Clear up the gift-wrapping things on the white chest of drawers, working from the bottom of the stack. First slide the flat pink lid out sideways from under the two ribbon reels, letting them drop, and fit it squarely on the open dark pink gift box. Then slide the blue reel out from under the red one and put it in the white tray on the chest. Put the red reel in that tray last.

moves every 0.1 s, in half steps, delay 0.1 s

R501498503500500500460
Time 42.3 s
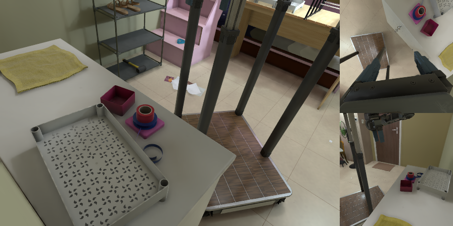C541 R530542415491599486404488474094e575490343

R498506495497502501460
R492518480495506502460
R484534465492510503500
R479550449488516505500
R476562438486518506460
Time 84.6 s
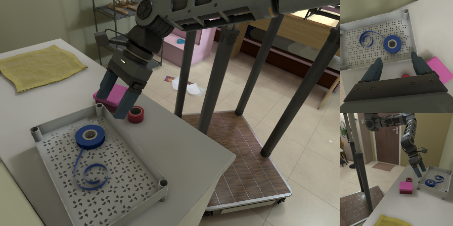C541 R475588358456584468442501582078e575502340

R550512560505530494500e525490481
R552528560505522496497e516506486
R545538552504514497500e506518492
R533534537501506498497
R519520521
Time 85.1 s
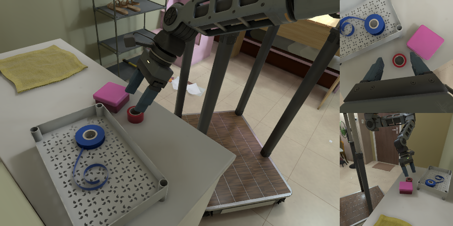C541 R487595371455587479458500591070e579503337

R508506511
R503498504
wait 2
R499496502500500500497
R499498502
R494510499
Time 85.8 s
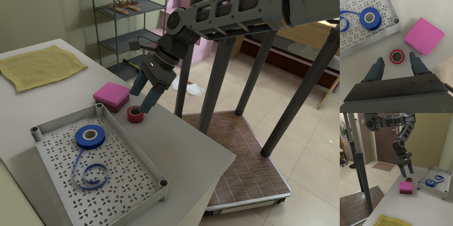C541 R488597372455587479458500591070e579504337

R488524496
R487534498
R490538497
R494532499
R496524500
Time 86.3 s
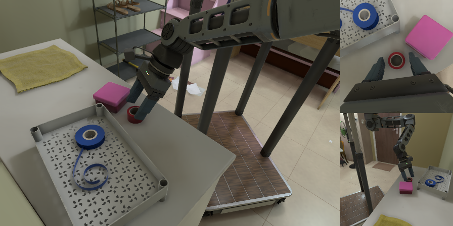C541 R485605371455587479458500591067e576511338

R499510502
R501502503
hold
R501496503500500500497
hold
hold
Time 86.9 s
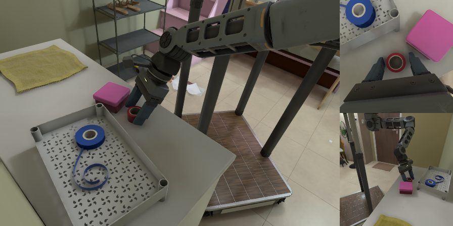C541 R485608371455587479458500591067e576513338

hold
R502496501500500500497
hold
R502496501500500500497
hold
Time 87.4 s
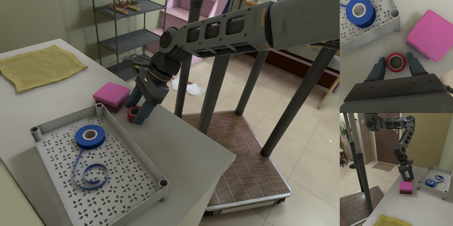C541 R485608371455587479458500591058e576513338

R501496503499500502497
hold
R501498503500500500497
hold
R499496502500500500497
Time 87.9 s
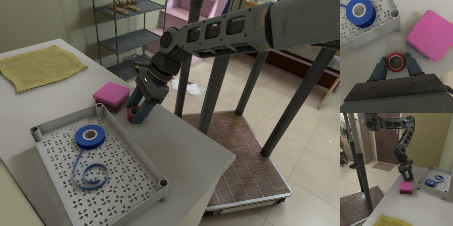C541 R485608371455587479458499591052e576513338

hold
R502496501500500500497
hold
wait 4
R499496502
hold
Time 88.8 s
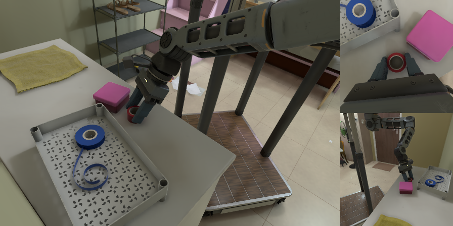C541 R485608371455587480458499591048e576513338

hold
hold
R502474501e499480502
R502450501e504458500
R502426501
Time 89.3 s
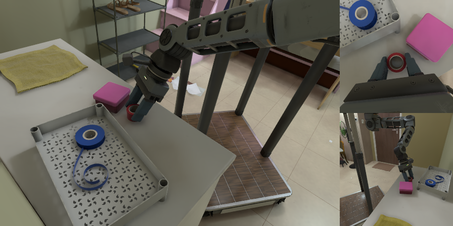C541 R485603371455587479458499591048e576509338

R501412494
R503418463498498499500
R505442433498494499500e536458482
R507470412500492500500e541478476
R508490401500492500500e543496473
